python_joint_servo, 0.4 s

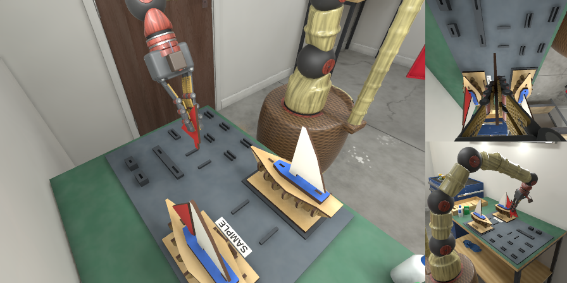R joints 3 6 24 83 28 73 -109, 587 95 1009, -5 46 -89, -99 -11 0, 5. Torso joints 56. Base. Camera 765 501 1361, -36 -63 -69, -85 52 -4
arm.servo_j([0.059, 0.103, 0.419, 1.456, 0.497, 1.282, -1.911])
arm.gripper.move(0.005)
torso.move(0.056)
base.move(0.000, 0.000, 0.000)

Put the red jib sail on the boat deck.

arm.servo_j([-0.098, -0.099, 0.468, 1.662, 0.524, 1.166, -1.804])
arm.gripper.move(0.000)
